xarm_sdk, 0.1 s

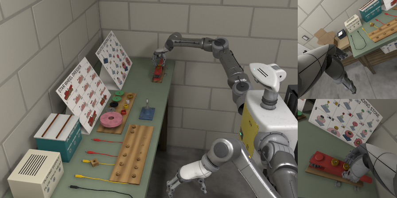R 502 -860 87, -1 0 -100, 92 -38 -1, 30, tips 15 28 134, 26 74 135, 7 74 135, -11 44 71. L 461 401 202, 0 0 -100, -100 0 0, 104, tips 9 10 133, 25 -112 135, 7 -113 135, -11 -113 131. Base. Camera 610 1180 1083, -1 -85 -53, -100 2 0
right.set_servo_cartesian([502.0, -859.7, 87.2, -179.3, 0.4, 67.6])
right.set_gripper_position(246)
right.move_thumb(14.8, 27.7, 134.3)
right.move_index(26.0, 74.1, 135.3)
right.move_middle(6.9, 73.6, 135.0)
right.move_ring(-10.7, 43.7, 71.0)
left.set_servo_cartesian([460.6, 400.5, 202.2, 179.9, 0.0, -90.0])
left.set_gripper_position(850)
left.move_thumb(8.8, 9.9, 133.1)
left.move_index(24.9, -112.5, 134.8)
left.move_middle(6.5, -112.5, 135.3)
left.move_ring(-11.4, -113.3, 131.3)
base.move(0.0, 0.0, 0.0)

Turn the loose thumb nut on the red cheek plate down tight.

right.set_servo_cartesian([504.2, -859.6, 89.7, -179.1, -0.1, 87.1])
right.set_gripper_position(247)
right.move_thumb(14.7, 28.0, 134.3)
right.move_index(26.3, 74.5, 134.6)
right.move_middle(6.9, 73.8, 135.0)
right.move_ring(-10.3, 43.2, 70.7)
left.set_servo_cartesian([461.2, 400.6, 202.0, 179.9, -0.1, -90.0])
base.move(0.0, 0.1, 0.0)
